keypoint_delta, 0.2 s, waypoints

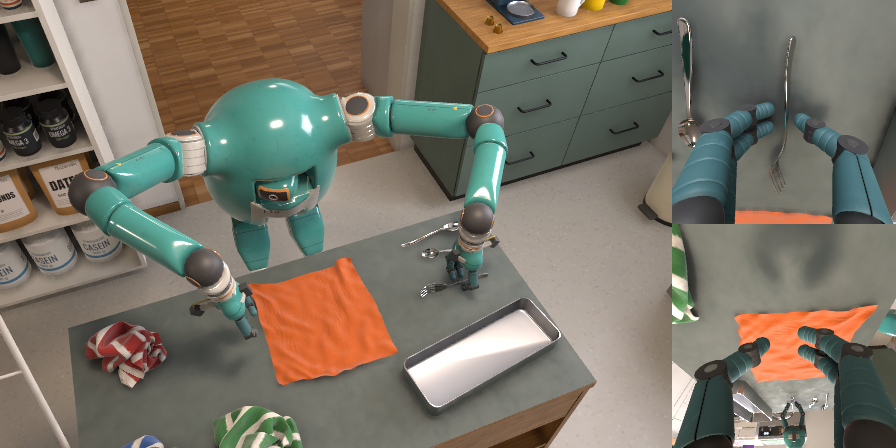R -194 1112 685, 25 96 9, -32 -1 95, 30, tips 0 -24 146, 12 23 147, -12 23 146. L 304 1223 873, 0 100 0, 37 1 -93, 21, tips 0 20 145, 12 -19 146, -12 -19 146. Base. Camera 2101, -1 76 66, 100 1 0

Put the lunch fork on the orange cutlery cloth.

R500500500502500496499500505t500500500i500500500m500500500 L500500500497499508503500492t500495500i500504500m500504500 B500500500
